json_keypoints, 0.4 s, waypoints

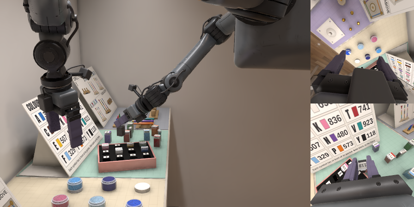R 582 -372 128, 79 -11 -60, -14 -99 0, 27. L 483 166 265, 5 -19 -98, 88 -46 14, 94. Base. Camera 18 846 533, 31 -92 -24, -95 -32 -1
{"right": {"points": [486.9, -359.0, 199.9, 585.1, -348.6, 127.7, 578.7, -394.8, 127.5]}, "left": {"points": [476.3, 189.0, 382.6, 532.7, 140.1, 272.7, 432.8, 192.7, 257.1]}, "base": [0.0, 0.0, 0.000]}

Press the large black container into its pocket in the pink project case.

{"right": {"points": [499.2, -290.9, 200.3, 589.3, -328.8, 128.1, 567.5, -360.8, 128.0]}, "left": {"points": [476.3, 189.1, 382.6, 532.8, 140.2, 272.8, 432.9, 192.9, 257.2]}, "base": [0.1, -0.1, 0.000]}
